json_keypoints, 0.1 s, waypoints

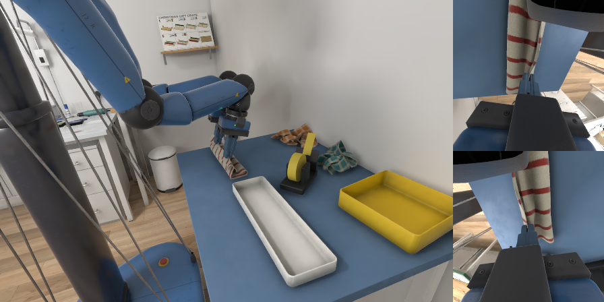R 418 -5 62, -30 -2 -95, 95 5 -30, 2. L 412 131 62, -30 -2 -95, -95 -4 30, 2. Base. Camera 275 -688 397, 18 89 -42, 97 -24 -10
{"right": {"points": [454.1, -3.0, 175.9, 407.3, -5.5, 64.9, 428.2, -4.5, 58.3]}, "left": {"points": [447.3, 132.8, 176.3, 401.1, 130.2, 65.1, 422.1, 131.1, 58.5]}, "base": [0.0, 0.0, 0.000]}

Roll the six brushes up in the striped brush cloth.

{"right": {"points": [472.5, -2.6, 171.0, 418.7, -6.0, 63.3, 437.2, -5.0, 55.9]}, "left": {"points": [462.5, 133.0, 171.9, 410.5, 130.2, 63.4, 429.2, 131.0, 56.2]}, "base": [-0.4, 0.6, 0.000]}
